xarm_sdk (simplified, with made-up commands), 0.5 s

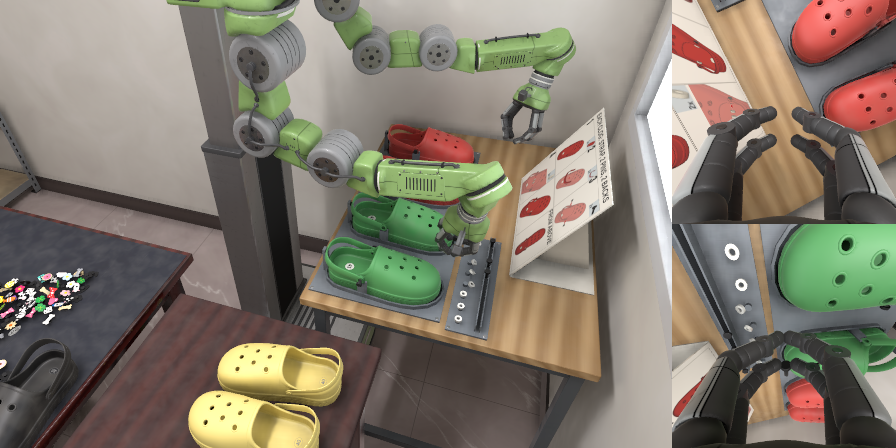R 483 -160 109, -16 31 -94, -98 2 17, 0, tips 18 -6 146, 18 7 146, -18 15 147, -18 -11 147. L 572 289 151, -21 -28 -94, -88 46 6, 16, tips 18 16 147, 18 -16 146, -18 -16 147, -18 16 147. Base. Camera 526 -1016 898, -27 70 -66, 94 34 -3
right.set_servo_cartesian([483.1, -160.5, 108.7, 169.6, 17.3, -94.3])
right.set_gripper_position(0)
right.move_thumb(18.4, -6.3, 146.0)
right.move_index(18.4, 7.0, 145.9)
right.move_middle(-18.4, 14.6, 146.5)
right.move_ring(-18.4, -10.8, 146.8)
left.set_servo_cartesian([571.8, 289.4, 150.6, 176.4, -20.2, -116.4])
left.set_gripper_position(105)
left.move_thumb(18.4, 15.7, 146.8)
left.move_index(18.4, -15.8, 146.4)
left.move_middle(-18.4, -16.2, 146.6)
left.move_ring(-18.4, 16.4, 146.7)
base.move(0.0, 0.0, 0.0)

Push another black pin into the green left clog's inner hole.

right.set_servo_cartesian([485.7, -161.8, 106.7, 169.4, 17.3, -94.3])
right.move_thumb(18.4, -4.9, 145.0)
right.move_index(18.4, 3.6, 144.2)
right.move_middle(-18.4, 8.4, 144.0)
right.move_ring(-18.4, -5.0, 144.0)
left.set_servo_cartesian([574.3, 288.9, 149.3, 176.3, -20.2, -116.4])
left.set_gripper_position(104)
left.move_index(18.4, -16.4, 146.9)
left.move_middle(-18.4, -16.1, 146.7)
left.move_ring(-18.4, 16.3, 146.7)
base.move(-31.7, 5.0, 0.0)
